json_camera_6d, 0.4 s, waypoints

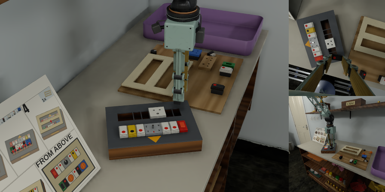R 111 -21 1170, 2 83 56, 26 -55 80, 45. Base. Camera 758, -1 -83 -56
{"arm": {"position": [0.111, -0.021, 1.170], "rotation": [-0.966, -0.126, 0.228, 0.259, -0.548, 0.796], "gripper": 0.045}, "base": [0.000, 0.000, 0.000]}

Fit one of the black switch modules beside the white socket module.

{"arm": {"position": [0.084, -0.002, 1.158], "rotation": [-0.994, 0.076, -0.083, -0.112, -0.554, 0.825], "gripper": 0.036}, "base": [0.000, 0.000, 0.000]}
